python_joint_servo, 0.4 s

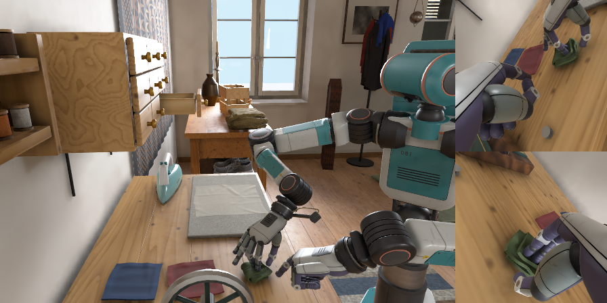R joints 71 62 -80 120 28 -72 80, 559 -264 23, 13 -3 -99, 96 -23 13, 26, tips 18 27 122, 21 68 123, 4 68 123, -14 120 112, -32 109 94. L joints 80 14 -68 66 91 -58 -39, 650 -99 89, 9 -13 -99, -17 97 -14, 0, tips 33 -78 94, 29 -110 116, 5 -29 74, -8 -26 69, -19 -28 64. Torso joints 289. Camera 1149 123 570, -72 -62 -31, -65 76 0
right.servo_j([1.232, 1.090, -1.392, 2.088, 0.481, -1.260, 1.396])
right.gripper.move(0.026)
right.move_thumb(0.018, 0.027, 0.122)
right.move_index(0.021, 0.068, 0.123)
right.move_middle(0.004, 0.068, 0.123)
right.move_ring(-0.014, 0.120, 0.112)
right.move_little(-0.032, 0.109, 0.094)
left.servo_j([1.400, 0.250, -1.191, 1.157, 1.589, -1.015, -0.685])
left.gripper.move(0.000)
left.move_thumb(0.033, -0.078, 0.094)
left.move_index(0.029, -0.110, 0.116)
left.move_middle(0.005, -0.029, 0.074)
left.move_ring(-0.008, -0.026, 0.069)
left.move_little(-0.019, -0.028, 0.064)
torso.move(0.289)

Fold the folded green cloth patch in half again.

right.servo_j([1.230, 1.089, -1.394, 2.086, 0.482, -1.258, 1.396])
right.gripper.move(0.037)
right.move_thumb(0.016, 0.015, 0.122)
right.move_index(0.021, 0.067, 0.123)
left.servo_j([1.400, 0.249, -1.191, 1.155, 1.589, -1.015, -0.686])
left.move_thumb(0.033, -0.078, 0.095)
left.move_ring(-0.009, -0.026, 0.069)
left.move_little(-0.019, -0.029, 0.065)
